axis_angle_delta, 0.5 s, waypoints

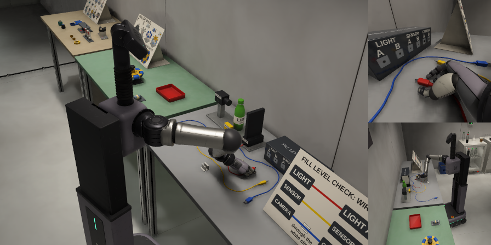R 487 -338 10, 73 -14 -67, -19 -98 0, 16, tips 14 20 104, 13 60 105, 5 36 63, -9 34 56. Base. Camera -745 -1107 1176, 60 59 -54, 70 -71 1

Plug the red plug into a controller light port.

position: 0.3 0.0 0.8; rotation: -0.87 -0.06 0.49 0.2; gripper: 0.0; thumb: 0.1 2.2 -0.7; index: 0.3 -2.2 -0.7; middle: 0.0 0.0 -0.5; ring: 0.0 0.0 -0.5
base: 0.0 0.0 0.0
